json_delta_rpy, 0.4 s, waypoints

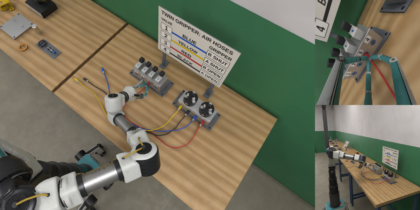R 698 -39 935, 81 6 -59, -59 -4 -81, 6, tips 0 -3 196, 9 11 200, -7 9 199. Camera 320 -464 1998, 29 25 -92, 67 -74 1

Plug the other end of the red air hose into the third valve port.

{"arm": {"position": {"x": 0.2, "y": 0.2, "z": -2.0}, "rotation": {"roll": -0.1, "pitch": -1.2, "yaw": 0.0}, "grip": 0.02, "thumb": {"thumb_x": 0.0, "thumb_y": 3.9, "thumb_z": -1.5}, "index": {"index_x": -18.7, "index_y": -16.5, "index_z": -7.9}, "middle": {"middle_x": 17.8, "middle_y": -15.0, "middle_z": -8.1}}}
